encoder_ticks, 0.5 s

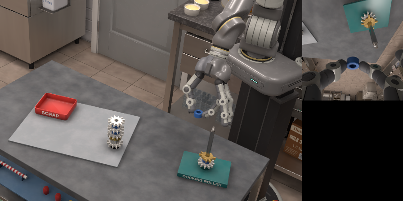R joints -28 3 -9 126 -1 26 -104, 548 178 246, 44 18 -88, -38 93 0, 23, tips 0 -24 176, 30 94 176, 0 22 178, -30 98 176. Torso joints 840. Camera 1533 1015 1154, -56 -60 -57, -78 62 10
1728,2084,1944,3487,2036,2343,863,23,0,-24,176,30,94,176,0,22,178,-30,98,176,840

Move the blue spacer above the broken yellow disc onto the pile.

1850,2173,1880,3400,2270,2390,476,8,0,-14,173,30,94,176,0,8,173,-30,98,175,840
